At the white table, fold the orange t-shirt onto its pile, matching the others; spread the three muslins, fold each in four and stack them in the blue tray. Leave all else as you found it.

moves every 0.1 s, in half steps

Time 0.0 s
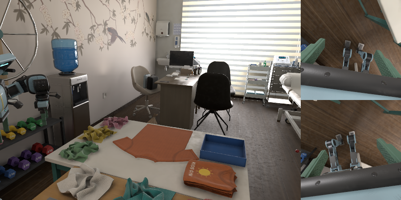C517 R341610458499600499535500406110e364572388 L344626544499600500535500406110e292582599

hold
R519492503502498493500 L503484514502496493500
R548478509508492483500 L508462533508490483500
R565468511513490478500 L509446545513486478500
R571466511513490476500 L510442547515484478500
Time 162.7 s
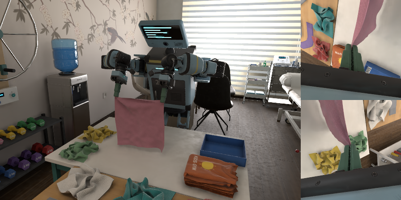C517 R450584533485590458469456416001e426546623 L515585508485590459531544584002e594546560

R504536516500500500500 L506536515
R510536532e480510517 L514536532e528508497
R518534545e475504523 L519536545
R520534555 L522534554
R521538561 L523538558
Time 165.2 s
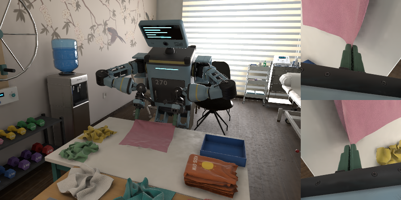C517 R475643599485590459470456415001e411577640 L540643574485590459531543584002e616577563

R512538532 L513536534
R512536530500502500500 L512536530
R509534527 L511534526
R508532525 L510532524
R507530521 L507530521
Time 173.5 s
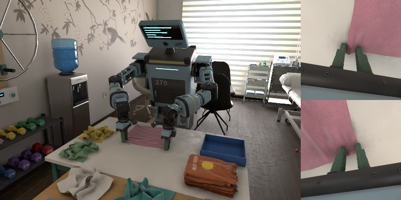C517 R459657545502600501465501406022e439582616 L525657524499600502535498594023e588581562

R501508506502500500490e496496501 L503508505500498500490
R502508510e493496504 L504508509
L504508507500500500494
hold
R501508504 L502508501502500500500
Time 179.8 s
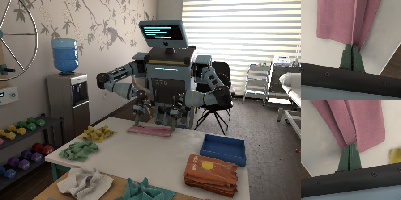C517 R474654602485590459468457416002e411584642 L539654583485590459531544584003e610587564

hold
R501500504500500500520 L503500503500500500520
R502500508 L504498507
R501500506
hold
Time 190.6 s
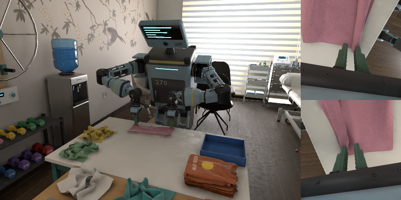C517 R475650600502600506475506403016e412574637 L537651589502600506525494597016e609584563

R500504502 L500502500
hold
R500500500
R500502500 L500502500
R500508500 L500510500
R498518500 L500518500
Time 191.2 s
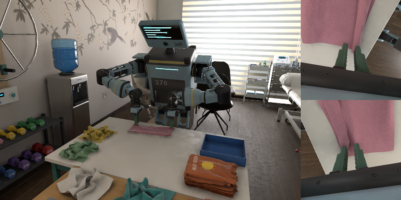C517 R475651600502600506475506403016e413575637 L537652589502600506525494597016e609584563

R498522500 L500522500
R498524500 L500524500
R496522501 L502522500
R499518502 L502518500
hold
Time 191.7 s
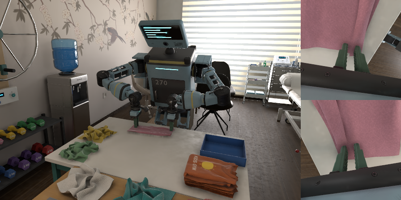C517 R474657600502600506475506403016e413578637 L537657589502600506525494597015e609587564

R500506500
hold
hold
R502504510502500500520 L504508509502500500521
R504504517 L506508517
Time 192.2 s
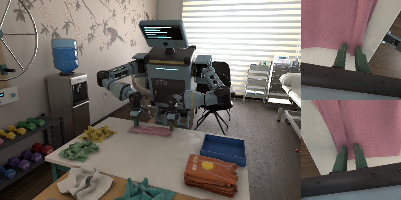C517 R475657602502600506475506403023e413578638 L538656590502600506525494597026e609587564

R504504516 L506508515
R499506504500500500500
L502510501501500498500
hold
hold
hold
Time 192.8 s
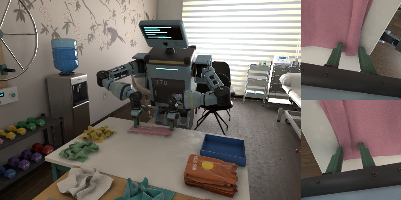C517 R475657603502600505475505403035e413578638 L538656591502600505525495597037e609588564

R501504510502500500521 L505508511504500499520
R502504518 L507508519
R504504516 L506508515
hold
hold
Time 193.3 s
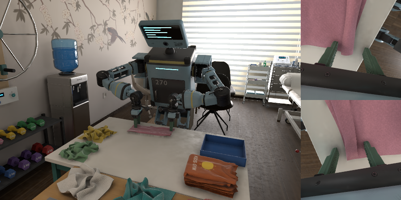C517 R475657605502600505475505403056e412578639 L539656593502600505525495597056e609588565

hold
hold
R503504512502500500520 L505508511501498498520
R505504519 L507508519
R502504516 L504508517504500499500
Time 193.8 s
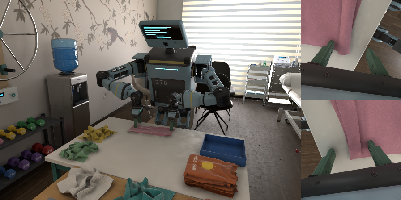C517 R476657608502600505475505403076e412579640 L539656596502600504524496597076e609589565

hold
hold
hold
hold
R498478500 L500482500
R498456499 L500460498
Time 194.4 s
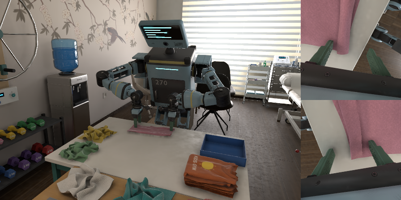C517 R476655608502600505475506403076e411578640 L539655596502600505524495597076e609588565

R499462496 L500464498e500474492
hold
hold
hold
R498498490500500500460 L497498488500500500460
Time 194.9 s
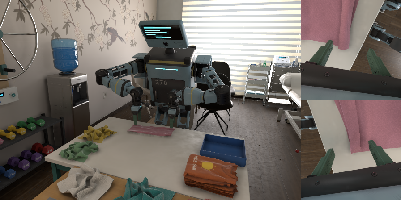C517 R476650607502600506475506403076e410576640 L539650595502600506524494597076e609585564

R493496481498500500460 L495496479498500500460
R489496474496498501460e500488494 L493496471496500501460
R486496470496498501460 L492496467496500501460
R486498468496500501467 L489496466496498501473
R486498468496500501500 L489498466496498501500
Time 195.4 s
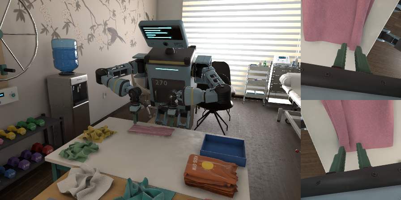C517 R473649600501600503476503403018e411574639 L537649588501600503524497597014e609583563

R486500470496498501500 L491500465496498501500
R486502470494498501500 L492502467497500503500
R485514475 L490512469497500503500
R486524479 L491522471
R491530488 L494528483
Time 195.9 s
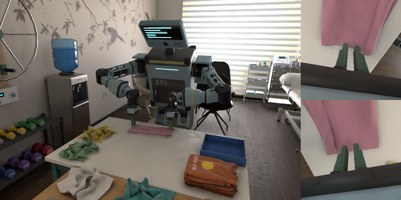C517 R469652593500600500476500403014e412575638 L535652579500600500523500597014e609583563

R497528497 L499528494
R502524500 L500526498
R502520500 L500522500
R500514500
hold
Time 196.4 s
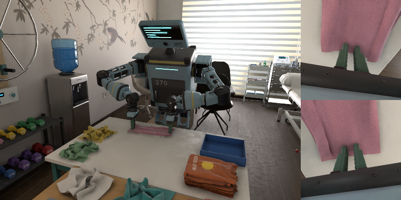C517 R469657592500600500477500403014e413577638 L534657578500600500523500597014e608586564

hold
R502506510500502500500 L504508507
R507506519 L505508513500502498500
R509506527502504500500 L509508520501504498500
R510506532e496498507 L510508524502504500500e504500501
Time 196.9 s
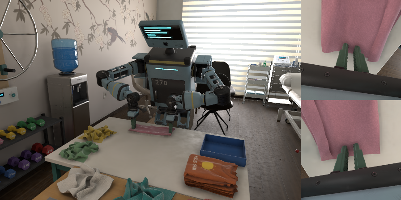C517 R470657595500600500475500403013e412578639 L535657580500600500525500597014e609586564

R511506536500504500500 L512508524500504500500
R512506540500506500500 L513508526500504500500
R513506544 L514508530502504500500
R515506544502504500500 L514508532500504500500
R515506544500506500500 L514508532500504498500
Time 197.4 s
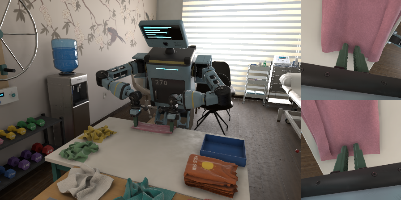C517 R474657605500600500471500404013e410578641 L538657587500600500528500596014e610587564

R516506546500506500500 L514508532501506498500
R515506544502506500500 L514508532502506500500
R513506542 L513508528500504500500
R512506538500504500500 L513508526500504500500
R511506534500504500500 L513508526
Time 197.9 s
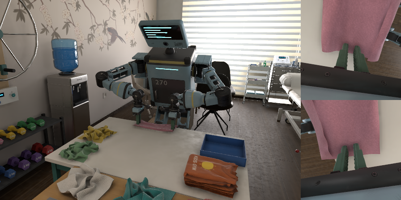C517 R477657616500600499467499406013e409581644 L540657594500600500533500594014e611588565

R510506531502504500500 L510508522500504498500
R508506525e500504500 L508508516
R506506515e501500498 L505508511
L505508505502500500500
hold
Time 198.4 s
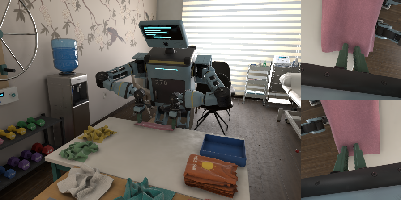C517 R479657621500600500465500406014e409582644 L542657598500600500535500594014e611589565

L502508501
hold
hold
hold
hold
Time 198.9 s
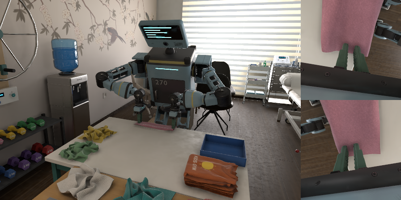C517 R479657621500600500465500406013e409581644 L542657598500600500535500594014e611589565

hold
hold
hold
hold
hold
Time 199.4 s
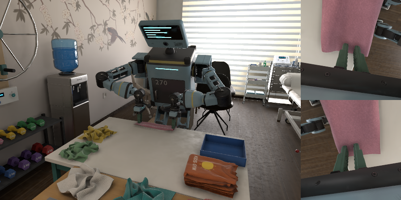C517 R479657621500600500465500406013e409581644 L542657598500600500535500594014e611589565

hold
hold
hold
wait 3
R496506493 L500508492
R492506484 L496508483
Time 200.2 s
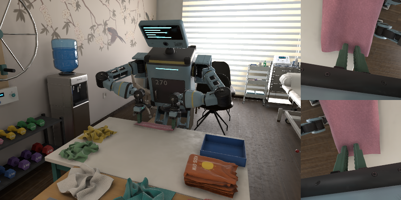C517 R479657620500600500465500406014e409581644 L542657597500600501535499594014e611589565

R489506474 L491508471
R487506466 L487508466e495490495
R484506463 L486508462
R484506461 L485508458
R483506459 L485508456
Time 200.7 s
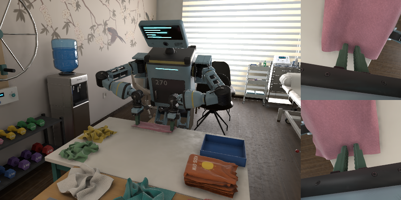C517 R476657611500600500465501406014e410580643 L538657588500600501535499594014e610586564

R482506455 L484508454
R482506455 L484508454
R482506455 L484508454
R483506457 L485508456
R483506459 L485506458
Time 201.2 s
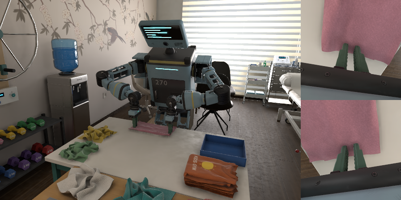C517 R471657600500600500465501406014e411579640 L534657577500600501534499594014e608585563

R484506463e507492488 L486506460
R485504467 L487506464
R488504470 L490506469
R492504475 L492506475
R494504485 L496506484
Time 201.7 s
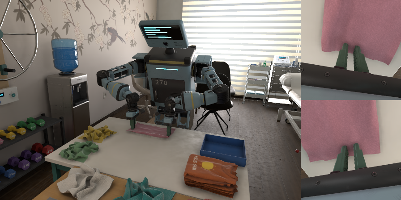C517 R469657592500600500465500406014e413577638 L531657569500600501534499594014e606584563

hold
hold
hold
R498496500 L502498500
R498488500 L502490500
R500478500 L500480500
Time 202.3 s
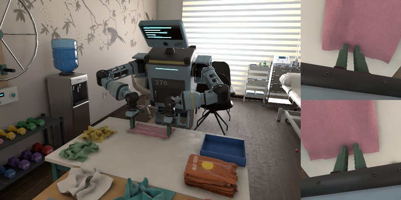C517 R468655592500600500465500406014e412577638 L531655568500600500534500594014e606583563

R501472504 L501472504e500480494
R505468513 L505468513
R508468525 L508468523
R513468536 L513468536
R515472544 L516472546
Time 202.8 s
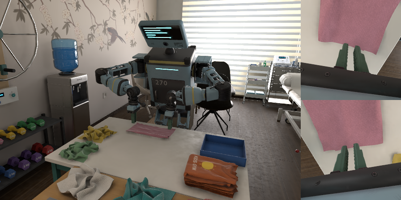C517 R471647598500600500465500406014e410573640 L533647575500600500534500594014e608579562

R515476544 L518476545
R514480540e494486508 L514480540
R510490524 L508490523
R504498507 L504498507
hold
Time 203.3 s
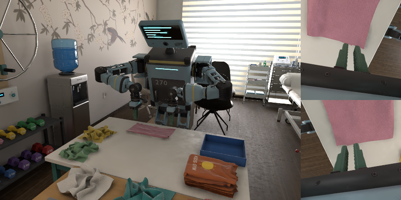C517 R473643605500600500465500406014e408571642 L536643581500600500534500594014e610578562

hold
R507506511500500500514 L505506511500500500514
R514514521 L512514522
R518520529 L517520527
R518526529 L517524527
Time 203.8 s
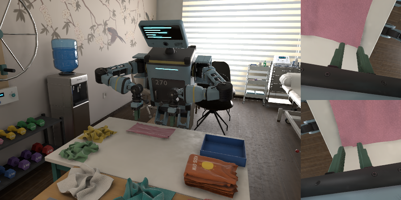C517 R476646609500600500465500406028e409573642 L539646586500600500534500594028e611580562

R517530525 L517530527
R513534519 L514534521
R509534512 L509534512
R503534505 L503534505
R502530501 L500532500
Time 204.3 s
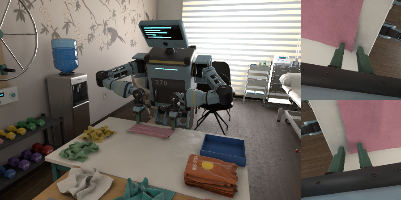C517 R478655613500600500465500406028e410579641 L541655590500600500534500594028e612585564

R500526502 L500528500
R500516500 L500516500
hold
hold
R500506500502500500487 L502510501502500500487
